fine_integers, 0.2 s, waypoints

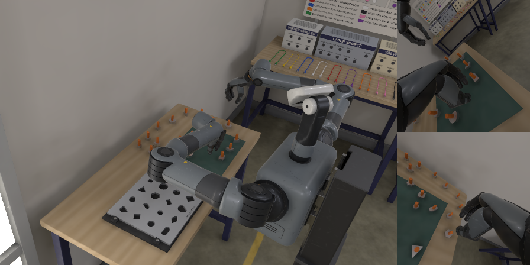R 521 -478 191, -1 -1 -100, 100 -1 -1, 22, tips 17 27 123, 25 65 124, 6 66 125, -14 66 121. L 450 -204 83, 2 0 -100, -4 100 0, 22, tips 17 -28 123, 25 -66 124, 6 -66 124, -13 -41 67. Base. Camera -109 901 1043, 41 -71 -58, -82 -56 10
52106,-47843,19118,22355,22028,-166,2208,1701,2728,12316,2520,6549,12432,560,6623,12481,-1430,6624,12122,44996,-20405,8305,-681,31168,-25,2178,1688,-2781,12332,2523,-6571,12422,560,-6647,12398,-1314,-4056,6658,0,0,0

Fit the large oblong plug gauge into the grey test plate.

52086,-47830,19123,22356,22035,-155,2210,1708,2701,12320,2513,6571,12437,560,6600,12531,-1465,6613,12125,43693,-24415,8041,1560,31208,74,2141,1699,-2753,12339,2538,-6534,12427,560,-6655,12395,-1328,-4062,6596,1,0,-3
